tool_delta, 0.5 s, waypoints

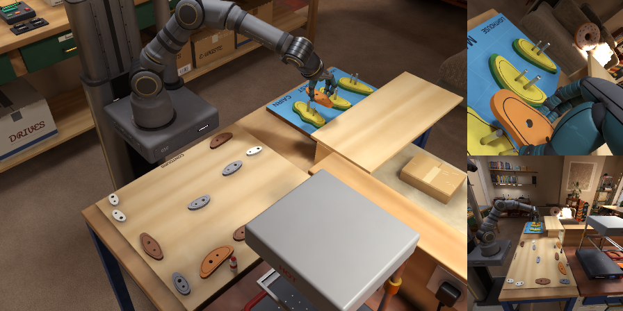R 245 807 1112, -1 100 0, 87 1 50, 38, tips 13 13 104, 18 64 105, 3 65 106. Base. Camera 916, -2 69 73, 100 2 0

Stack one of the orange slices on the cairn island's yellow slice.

R497521505499500501485t501516497i500489498m500494498 B500500500
